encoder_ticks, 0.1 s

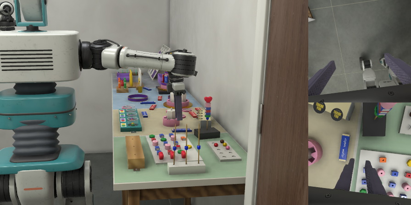R joints 101 114 -106 111 -101 85 -91, 247 -582 92, 1 -8 -100, -100 1 -1, 28. L joints 119 42 -95 106 -65 98 -115, 406 172 312, 0 0 -100, 0 -100 0, 128. Torso joints 377. Base. Camera -1308 -262 556, 96 -13 -24, -13 -99 0
3194,3340,837,3312,900,3013,1016,28,3405,2522,968,3252,1310,3164,740,128,377,0,0,2048

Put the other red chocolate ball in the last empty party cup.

3164,3418,869,3302,894,3011,934,28,3405,2522,969,3252,1310,3164,741,128,377,0,0,2048
